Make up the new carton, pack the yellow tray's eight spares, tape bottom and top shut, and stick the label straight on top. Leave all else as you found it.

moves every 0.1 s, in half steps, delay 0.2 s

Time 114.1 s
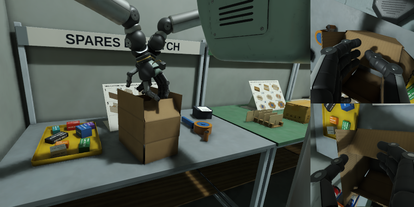C514 R477529457458590495571537560063t500459645i523540647m500540647r477549647e579439464 L506532420542590507430537439007t500513645i523489647m500489646r477489647e431445356

R523496489474552487500t500487500i500512500m500512500r500505501 L447486537522500477500
R530508485472558482500t500487500i500512500m500512500r500508501 L442496541525500477500
R532508484472560482500t500487500i500512500m500512500r500510501 L441498542526498475500
R533508483475560482500t500487500i500511500m500512500r500510500 L442498541528496474500e489532456
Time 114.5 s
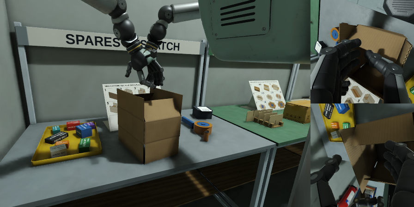C514 R481525455464593492589537526092t500445645i523554647m500554647r477556646e580439464 L497526426555582519437555445006t500513645i523489647m500489646r477489647e426450344

R534506484475560482500t500490500i500511500m500511500r500510500 L444498539528496477500e491532467
R533506485476560481500t500490500i500509500m500509500r500509500 L444496539528496477500
R533508485478560480500t500489497i500511497m500511497r500511497 L444498542528496477500
R530506485479560481500t500485494i500511495m500511495r500511495 L444498542529496478500
